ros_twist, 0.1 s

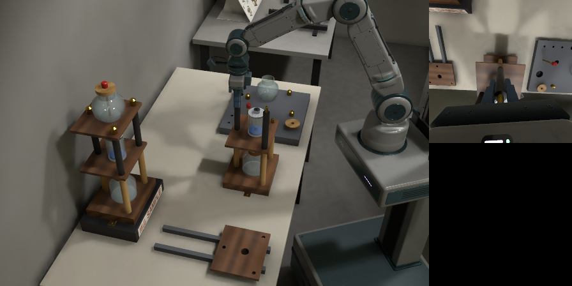R 520 -191 287, 0 0 -100, -38 -92 0, 20. Base. Camera 944 1205 1325, -18 -75 -64, -97 25 -2

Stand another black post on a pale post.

twist: {linear: {x: 0.005, y: 0.000, z: -0.020}, angular: {x: 0.00, y: 0.00, z: 0.00}}
gripper: {position: 0.011}
cmd_vel: {linear: {x: 0.000, y: 0.000}, angular: {z: 0.00}}
